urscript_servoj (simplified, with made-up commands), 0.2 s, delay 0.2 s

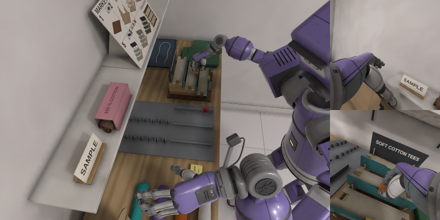R joints -12 49 52 82 82 -65 -23, 299 -613 125, 11 22 -97, 96 -27 4, 8, tips 15 34 124, 24 57 125, 6 57 125, -11 43 56. L joints 74 34 -13 126 24 -96 82, 551 206 518, 70 -46 -55, -68 -66 -31, 96, tips 15 12 123, 21 -106 124, 4 -106 125, -13 -107 122. Torso joints 486. Base. Camera 525 405 1026, -1 -63 -77, -100 7 -5
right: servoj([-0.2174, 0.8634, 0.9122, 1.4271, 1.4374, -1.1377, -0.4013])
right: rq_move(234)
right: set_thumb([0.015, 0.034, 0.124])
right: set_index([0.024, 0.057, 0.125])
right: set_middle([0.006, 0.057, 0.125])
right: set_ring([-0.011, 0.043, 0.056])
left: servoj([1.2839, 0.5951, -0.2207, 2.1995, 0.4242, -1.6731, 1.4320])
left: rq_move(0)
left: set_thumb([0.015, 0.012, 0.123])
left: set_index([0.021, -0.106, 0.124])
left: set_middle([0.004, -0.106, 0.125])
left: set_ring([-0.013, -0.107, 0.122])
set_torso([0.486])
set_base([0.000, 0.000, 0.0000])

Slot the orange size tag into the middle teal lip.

right: servoj([-0.1916, 0.8602, 0.8982, 1.3818, 1.4753, -1.1499, -0.4275])
right: rq_move(255)
right: set_thumb([0.017, 0.051, 0.118])
right: set_index([0.022, 0.048, 0.122])
right: set_middle([0.006, 0.049, 0.122])
left: servoj([1.2845, 0.5945, -0.2218, 2.1994, 0.4235, -1.6734, 1.4323])
